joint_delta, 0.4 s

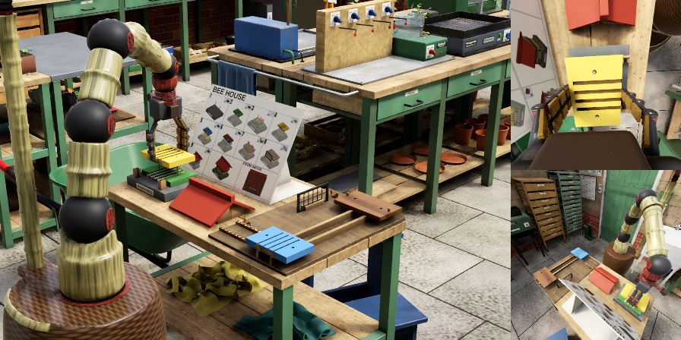R joints -37 16 17 84 0 63 125, 516 365 111, -1 0 -100, -100 -2 1, 99. Torso joints 56. Base. Camera -760 -1544 952, 60 71 -37, 76 -65 -1

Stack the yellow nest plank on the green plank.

R500502503502500494500490
